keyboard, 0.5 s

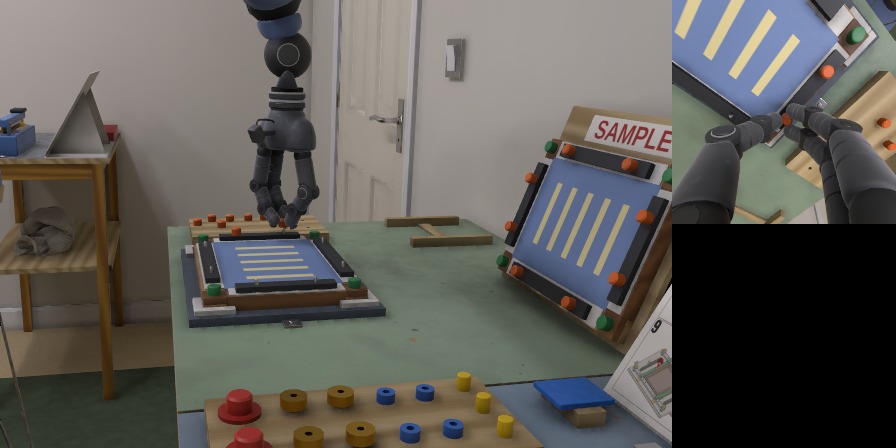R -78 263 1179, 0 100 0, -76 0 64, 3, tips 0 -14 177, 15 12 178, -15 11 177. Base. Camera 339, 1 23 97, 100 -3 0

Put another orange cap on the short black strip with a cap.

> f9 x3
